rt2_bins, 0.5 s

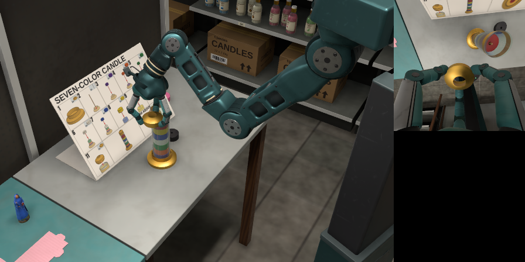R 483 212 261, 0 0 -100, -33 -94 0, 51, tips 0 -34 152, 29 17 152, -29 17 152. Base. Camera -420 803 1114, 59 -49 -64, -63 -77 1

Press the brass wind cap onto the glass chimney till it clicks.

0 169 77 124 129 129 104 193 128 128 128 127 128 128 129 128 128 128 128 128
